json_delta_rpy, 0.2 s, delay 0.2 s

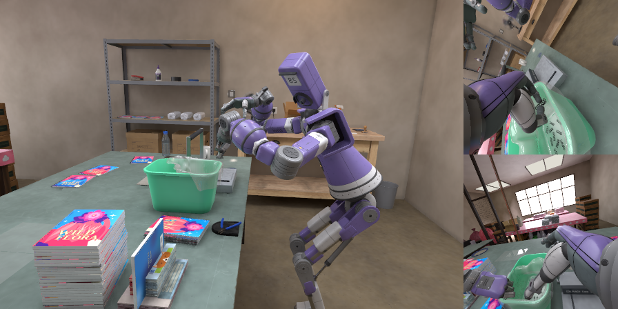R 482 -3 430, 31 73 -61, 95 -19 25, 96, tips 15 -12 123, 21 106 124, 4 106 125, -13 107 122. L 527 183 240, 40 -3 -92, 6 100 -1, 1, tips 17 -34 106, 18 -57 108, 7 -45 66, -11 -42 59. Camera 356 1421 548, 9 -97 -22, -100 -10 2

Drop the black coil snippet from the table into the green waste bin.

{"left": {"position": {"x": 45.2, "y": -5.9, "z": -5.4}, "rotation": {"roll": 0.2, "pitch": -0.5, "yaw": 0.2}, "grip": 0.00, "thumb": {"thumb_x": -0.6, "thumb_y": -0.9, "thumb_z": -1.0}, "index": {"index_x": 0.0, "index_y": 1.0, "index_z": -1.0}, "middle": {"middle_x": 0.0, "middle_y": 0.1, "middle_z": -2.2}, "ring": {"ring_x": 0.0, "ring_y": 0.0, "ring_z": -2.1}}}
